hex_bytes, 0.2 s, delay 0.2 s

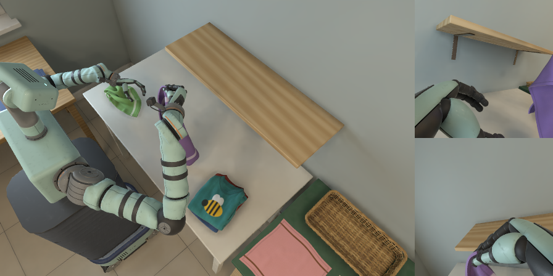R -128 710 609, -58 40 71, 76 -5 65, 0, tips 12 35 106, 16 44 106, 3 43 107. L -321 1047 850, 48 52 -71, -87 15 -48, 47, tips 13 -10 104, 18 -69 105, 4 -70 105. Base. Camera 1276, 0 86 51, 100 0 0

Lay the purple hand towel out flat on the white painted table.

800800800800800800FFF80080080080080080080080080080080080080080080062D800800800800800800800800800800800800
